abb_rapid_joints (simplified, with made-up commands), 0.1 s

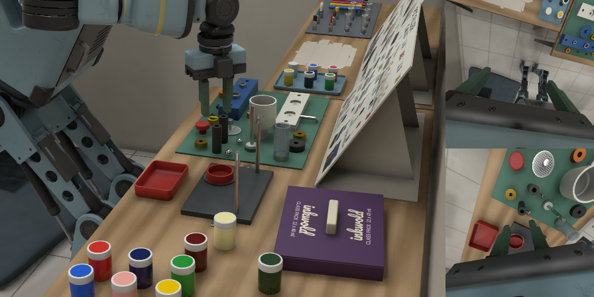R joints 137 62 -112 110 -86 82 -84, 480 -338 113, 2 -3 -100, 76 65 0, 36. L joints 151 54 -80 119 127 -110 74, 353 238 356, 0 0 -100, 0 -100 0, 110. Torso joints 385. Camera 849 -1649 703, -23 86 -45, 96 26 1
T_ROB_R: MoveAbsJ [137.0,61.7,-112.2,110.2,-85.7,82.0,-83.9], v10, fine, tool0;
T_ROB_R: g_MoveTo 36.5;
T_ROB_L: MoveAbsJ [151.1,53.5,-79.7,118.8,126.5,-110.5,74.0], v10, fine, tool0;
T_ROB_L: g_MoveTo 110.0;
Set_torso [385.1];

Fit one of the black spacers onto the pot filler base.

T_ROB_R: MoveAbsJ [135.3,60.5,-112.3,111.7,-86.9,80.3,-81.3], v150, fine, tool0;
